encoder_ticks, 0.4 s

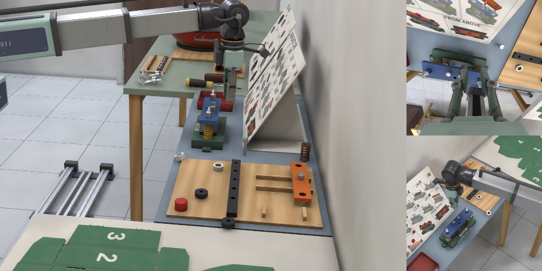R joints -16 96 160 160 0 -96 2, 793 220 954, 0 0 -100, 24 -97 0, 27. Torso joints 609. Camera 813 -1337 1487, -5 92 -39, 100 7 4
1861,3141,160,160,2051,956,2074,27,609

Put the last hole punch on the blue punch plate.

1926,3100,172,172,2049,997,2009,27,609
